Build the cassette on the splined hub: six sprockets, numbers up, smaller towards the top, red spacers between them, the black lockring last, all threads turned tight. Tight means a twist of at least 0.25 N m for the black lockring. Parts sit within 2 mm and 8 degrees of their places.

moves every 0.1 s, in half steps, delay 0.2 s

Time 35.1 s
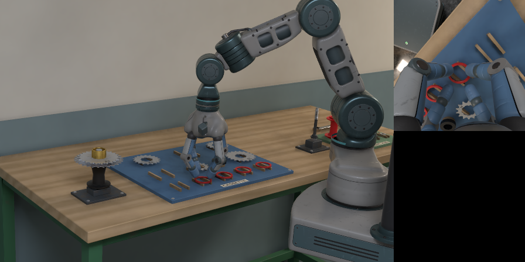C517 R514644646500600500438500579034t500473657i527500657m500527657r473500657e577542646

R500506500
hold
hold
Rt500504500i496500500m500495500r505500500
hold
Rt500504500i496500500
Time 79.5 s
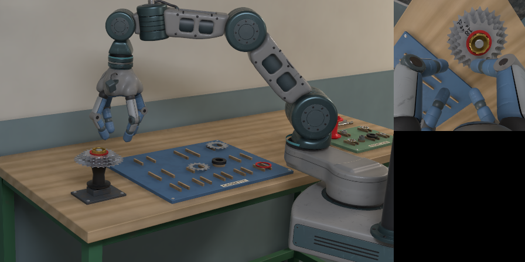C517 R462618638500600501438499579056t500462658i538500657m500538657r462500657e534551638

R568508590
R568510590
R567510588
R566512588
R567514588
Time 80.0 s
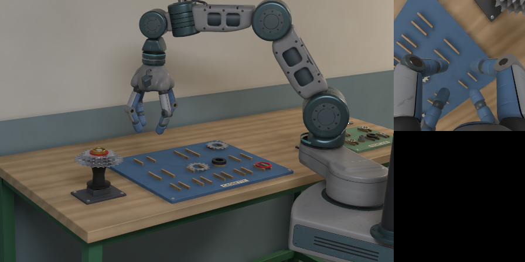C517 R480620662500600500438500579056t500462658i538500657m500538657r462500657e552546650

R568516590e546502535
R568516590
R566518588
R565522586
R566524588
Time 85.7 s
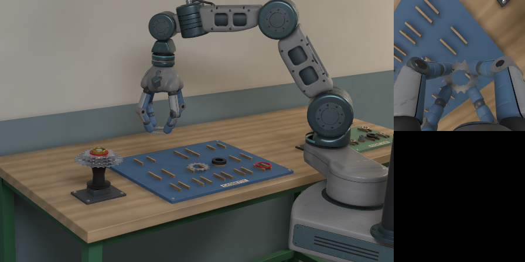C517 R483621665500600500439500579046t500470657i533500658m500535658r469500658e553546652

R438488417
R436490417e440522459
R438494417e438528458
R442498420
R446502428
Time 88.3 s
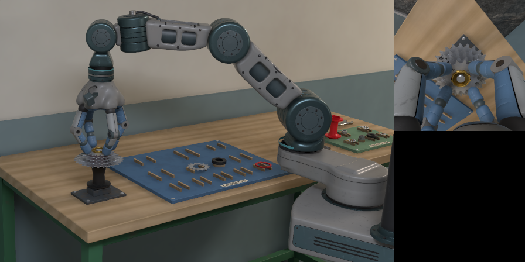C517 R450623623500600500440500580046t500470657i533500658m500535658r469500657e522558630

R500496500t500497499i499500499m500498499r499500499
R502492502t500493500i504500500m500502500r494500500
R507484503t500492501i505500500m500503500r493500501
R516476509t500503501i501500500m500501500r503500501
R542478524t500504500i499500500r504500500
R567484539t500506500i499500500r506500500
R586490549t500505500r506500500e585464544
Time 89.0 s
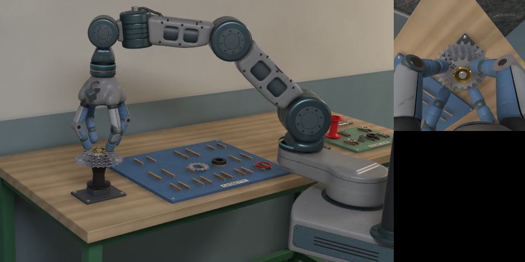C517 R452620623500600500440500580053t500464658i537500658m500537658r464500658e524556630

R595496552t500503499i496500499m500495499r505500499
R597502553t500503500i495500500m500495500r503500500
R597504553500498498500m500495500
R595506554i496500500m500496500
R595508556i495500500m500495500
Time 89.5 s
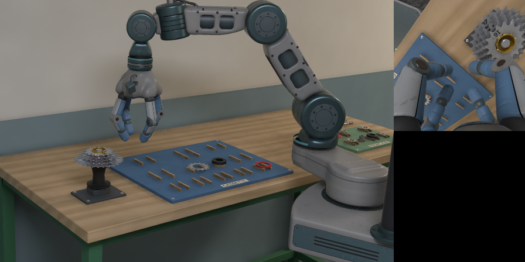C517 R474618636499600500440499580042t500472657i533500657m500533657r473500657e547546640

R595508554t500501500i499500500m500499500r502500500
R597510553t500504498i495500498m500495498r507500497
R595512554t500499500i498500500m500498500r500500499
R595514554t500499500r498500500
R595516554
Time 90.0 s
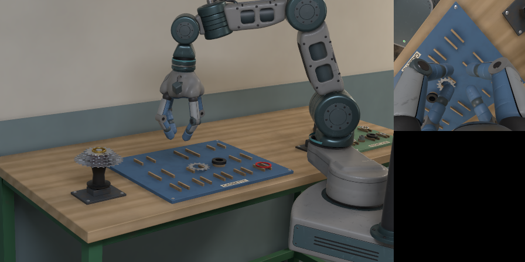C517 R500620650499600500439500579035t500475657i528500657m500528657r475500657e571539647

R595518554
R595518552
R593520552
R593524552
R593528552
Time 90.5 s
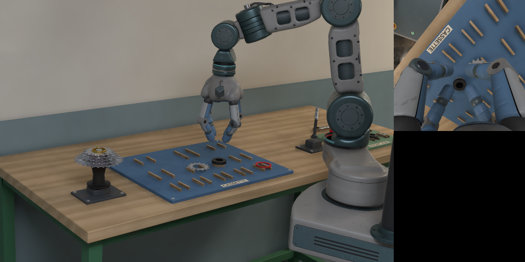C517 R526625664500600500439500579034t500474657i526500657m500527657r473500657e593536649

R586530549
R576532543
R560534534
R546532525502498500500
R528528517
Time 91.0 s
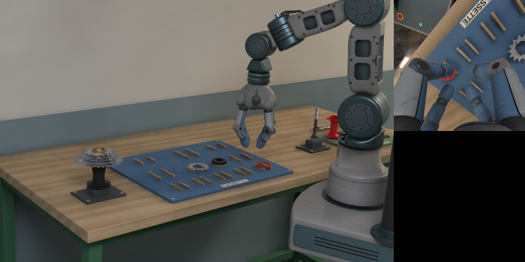C517 R550633677500600500439500579034t500474657i526500657m500527657r473500657e607535648

R514520507
R504512501
R500504500
hold
hold
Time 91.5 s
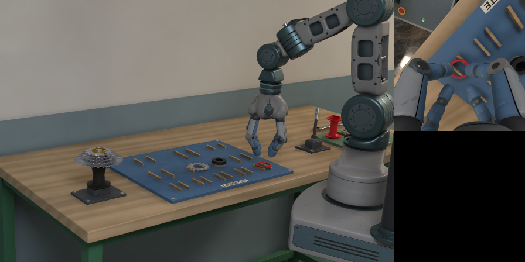C517 R557639681500600500438500579034t500474657i526500657m500527657r473500657e609535648

R500512500
R500524500
R500530500
R500528498
R500520500
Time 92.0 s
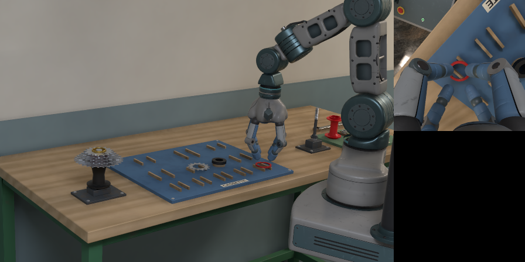C517 R557642681500600500438500579034t500474657i526500657m500527657r473500657e607535649

R498512500
R500506500
hold
hold
Rt500504500i496500500m500496500r504500500
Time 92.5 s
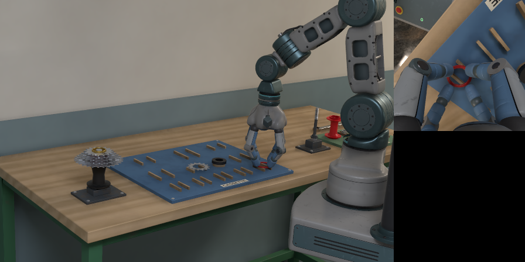C517 R557647681500600500438500579034t500474657i526500657m500527657r473500657e604536651

hold
Rt500504500i496500500m500496500r504500500
Rt500504500i495500500m500496500r504500500
Rt500504500m500496500r504500500
Rt500502500i496500500m500498500r504500500
Rt500502499i496500498m500496498r504500498
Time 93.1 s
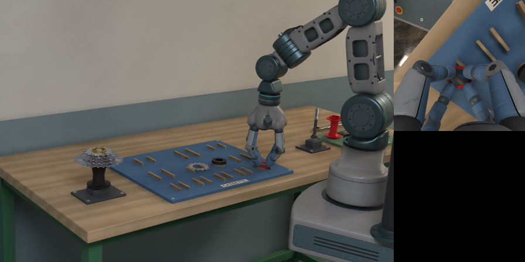C517 R557646681500600500438500579025t500479657i521500657m500523658r477500657e604536651

Rt500505497i492500496m500491496r508500496
Rt500507496i489500494m500489494r511500494
Rm500489495r511500495
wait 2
R495488497
R486474491
R467462480
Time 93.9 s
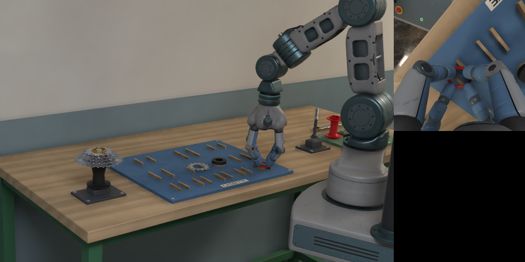C517 R557646681500600500438500579025t500479657i521500657m500523658r478500657e604536651

R447456472
R429456462
R415456454
R408458450
R405462448e446508505
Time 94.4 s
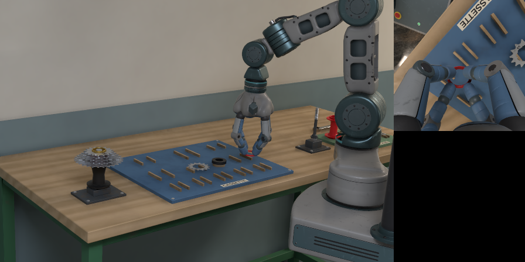C517 R544635674500600501438499579025t500479657i521500657m500523658r478500657e603535649

R405466446498500500500
R407470446
R403474447
R403476449
R405476448
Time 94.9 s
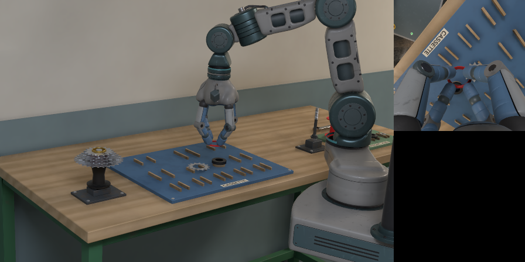C517 R518626660500600500438500579025t500479657i521500657m500523658r478500657e587537649

R403478447
R403480445
R403482447
R403486447
R403488445
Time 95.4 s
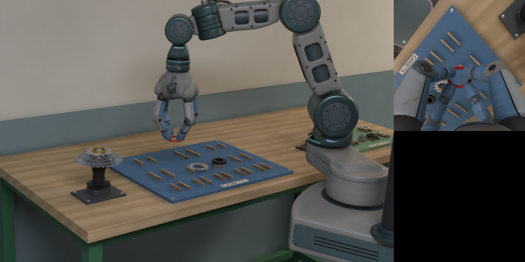C517 R492620646500600500438500579025t500479657i521500657m500523658r478500657e565540646

R403490445
R403492445
R407496448e411544464
R414500453
R429504462
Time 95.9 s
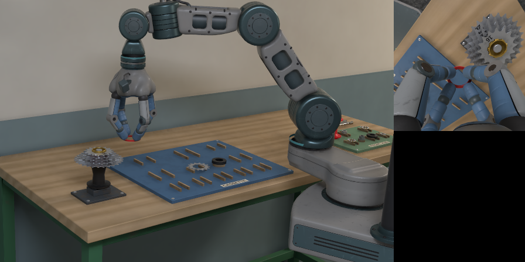C517 R466617631501600500438501579025t500479657i521500657m500523658r478500657e540548638

R445508471
R465512481
R480512490
R491508496
hold
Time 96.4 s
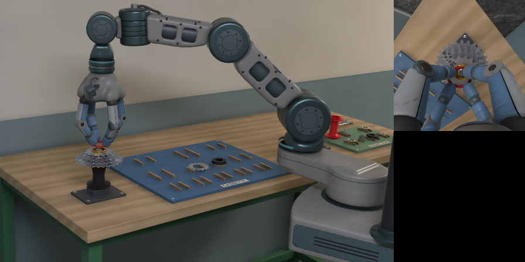C517 R450619623501600500438500579025t500479657i521500657m500523658r478500657e523557630

hold
hold
hold
R500504500
R500506500
R500508500
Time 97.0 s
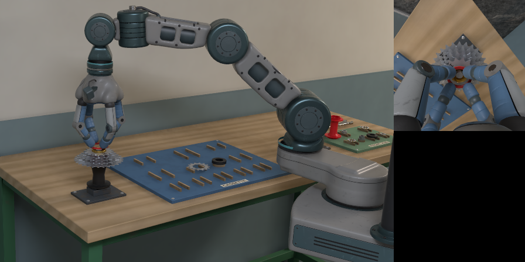C517 R450620623500600500438500579025t500479657i521500657m500523658r478500657e522558629

R500510500
R500510500
R500508500
R500506500
hold
